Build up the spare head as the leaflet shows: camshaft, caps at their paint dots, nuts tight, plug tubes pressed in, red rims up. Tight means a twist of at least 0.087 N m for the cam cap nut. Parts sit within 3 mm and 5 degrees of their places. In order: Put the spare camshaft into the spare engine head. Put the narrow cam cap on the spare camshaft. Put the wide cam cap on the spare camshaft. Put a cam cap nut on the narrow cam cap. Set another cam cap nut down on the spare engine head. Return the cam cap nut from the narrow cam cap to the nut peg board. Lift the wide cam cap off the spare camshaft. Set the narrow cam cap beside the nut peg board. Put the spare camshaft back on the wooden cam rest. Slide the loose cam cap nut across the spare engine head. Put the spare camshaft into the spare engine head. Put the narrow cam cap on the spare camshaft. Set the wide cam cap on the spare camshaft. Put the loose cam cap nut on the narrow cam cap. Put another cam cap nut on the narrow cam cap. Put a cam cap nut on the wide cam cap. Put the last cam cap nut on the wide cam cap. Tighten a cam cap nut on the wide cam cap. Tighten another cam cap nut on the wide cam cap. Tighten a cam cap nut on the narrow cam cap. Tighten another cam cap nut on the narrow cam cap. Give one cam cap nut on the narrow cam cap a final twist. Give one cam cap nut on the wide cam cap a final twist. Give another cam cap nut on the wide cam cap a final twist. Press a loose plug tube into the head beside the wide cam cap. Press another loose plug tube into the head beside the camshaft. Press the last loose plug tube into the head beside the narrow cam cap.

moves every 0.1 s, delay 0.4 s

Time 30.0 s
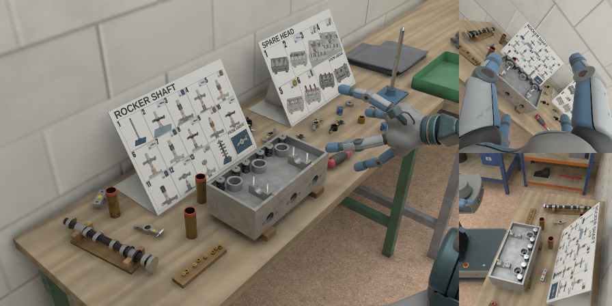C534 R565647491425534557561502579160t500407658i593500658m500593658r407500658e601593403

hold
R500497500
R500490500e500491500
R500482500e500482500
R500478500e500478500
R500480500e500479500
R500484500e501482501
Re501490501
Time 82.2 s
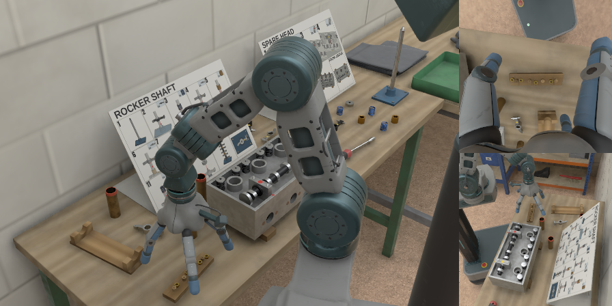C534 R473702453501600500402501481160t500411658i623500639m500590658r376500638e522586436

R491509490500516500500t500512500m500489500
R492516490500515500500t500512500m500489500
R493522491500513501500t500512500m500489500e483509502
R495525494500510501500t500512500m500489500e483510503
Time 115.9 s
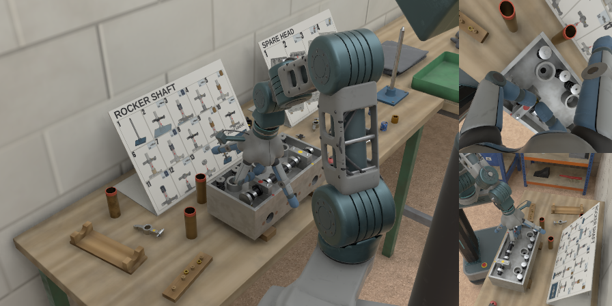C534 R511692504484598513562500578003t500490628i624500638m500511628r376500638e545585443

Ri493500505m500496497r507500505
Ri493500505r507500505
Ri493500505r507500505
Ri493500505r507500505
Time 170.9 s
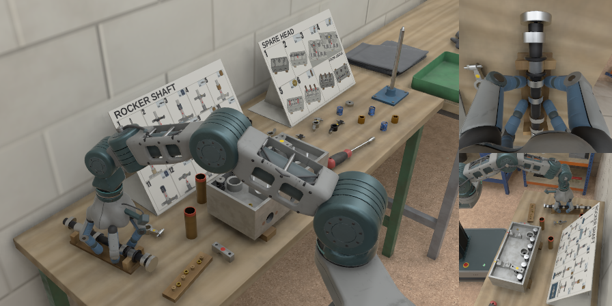C534 R427714472492600499403492477053t500464657i536500657m500536657r465500658e495623447

R546465506512515514500
R551471507511516514500
R552479509509517511500
R553483509505517509500
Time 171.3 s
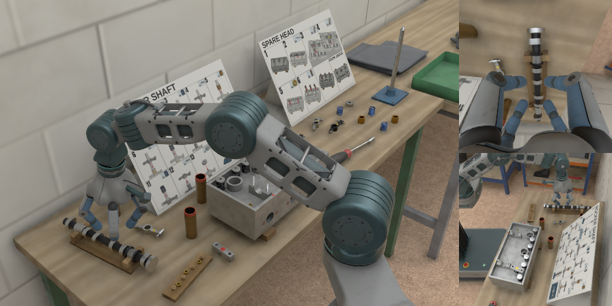C534 R433695473485599507402486484053t500464657i536500657m500536657r465500658e511608442

R555488509502517506500
R556492510499518504500
R555496510497518504500
R555497511495517504500
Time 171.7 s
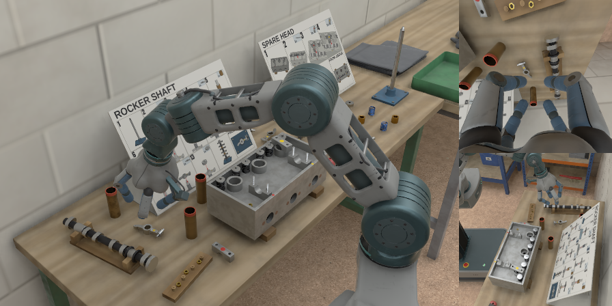C534 R454683478470592527405468504053t500464657i536500657m500536657r465500658e538595434

R557498511493516505500
R555499511492516506500e539496491
R550500510492515507500
R544500508493512506500
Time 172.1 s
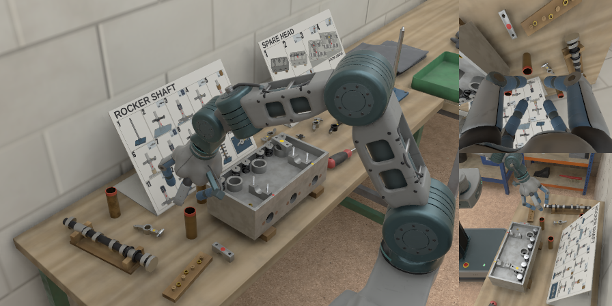C534 R481680484471590533414460532053t500464657i536500657m500536657r465500658e556589430

R532501506494509505500
R522501505496506503500
R511500502498503501500
R503500501
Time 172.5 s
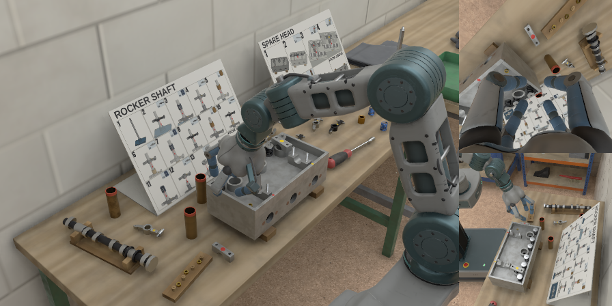C534 R500679488469590530426457552053t500464657i536500657m500536657r465500658e571587427

hold
hold
Rt500501500
Rt500510502i497500502m500498503r502500502
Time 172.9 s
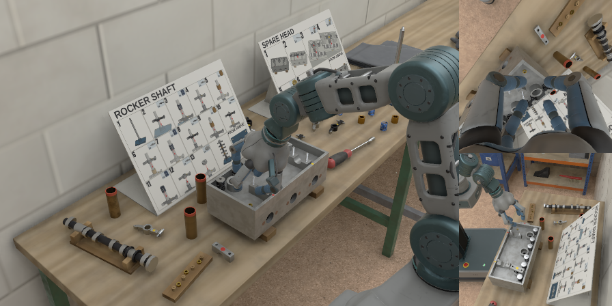C534 R508680489468591528432458559053t500464657i536500657m500536657r465500658e574586427

Rt500531500i496500507m500495507r503500507
Rt500551492i492500509m500492509r507500509
Rt500555481i491500507m500491507r509500507
Rt500538482i493500504m500493504r508500504
hold
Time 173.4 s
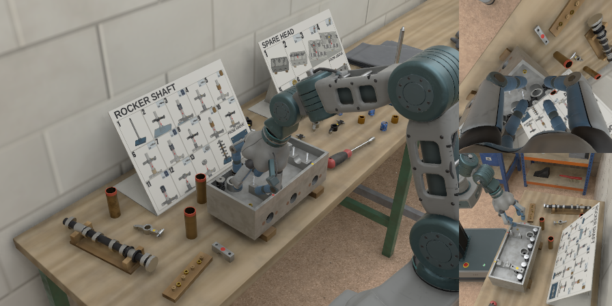C534 R508680490468591528432458559047t500470658i535500659m500535659r465500659e574586427

Rt500505497i496500500m500498500r504500500
Rt500501499i495500497m500488495r505500496
Rt500494503i489500486m500487486r507500487
Rt500487506i495500470m500486470r504500470
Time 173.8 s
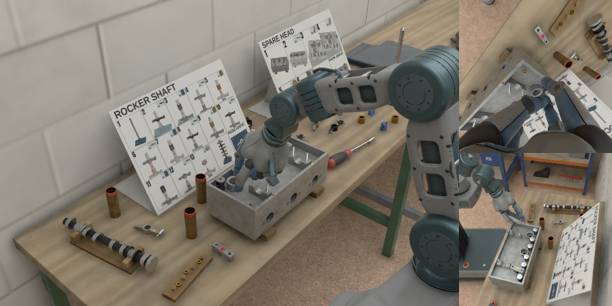C534 R508680490469591528432458559000t500522648i527500668m500533669r474500668e574586427

Rt500482508i497500462m500491460r501500462
Rt500481510i505500472m500492468r497500472
Rt500489506i504500485r497500482
Rt500495502i504500496m500499490r498500493
